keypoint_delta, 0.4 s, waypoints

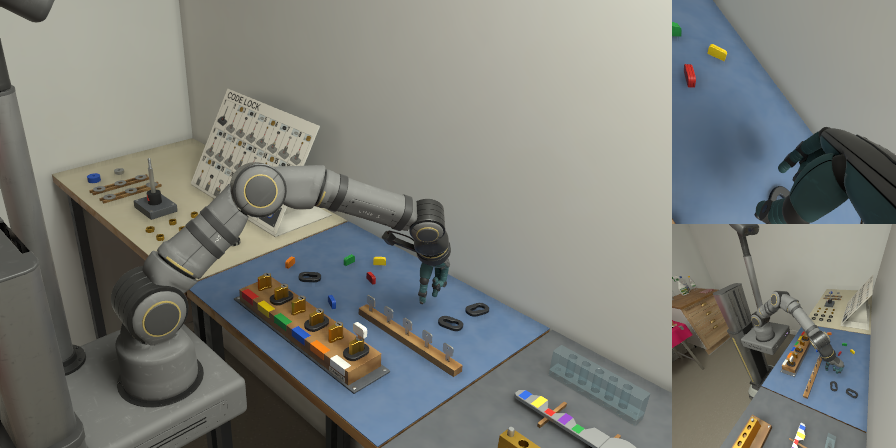R 195 762 1137, -15 98 -13, 61 20 77, 23, tips 13 15 105, 13 64 106, 5 37 62. Base. Camera 823, 0 47 88, 100 -1 0

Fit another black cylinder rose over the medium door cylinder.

R527481467540514532529497531t500500499i500500500m500500500 B500500500
